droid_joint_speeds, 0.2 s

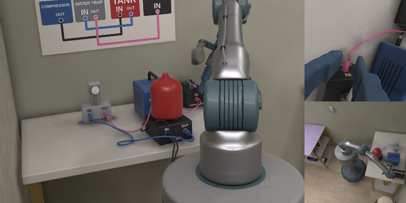R joints 6 57 61 25 78 -35, 694 37 82, -19 44 -88, -30 82 48, 24. Torso joints 130. Base. Camera -913 107 606, 94 8 -33, 6 -100 -5

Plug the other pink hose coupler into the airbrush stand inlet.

[-0.03, -0.64, 0.66, -0.26, -0.25, 0.08, 0.61, 0.000, 0.000, 0.000, 0.00]
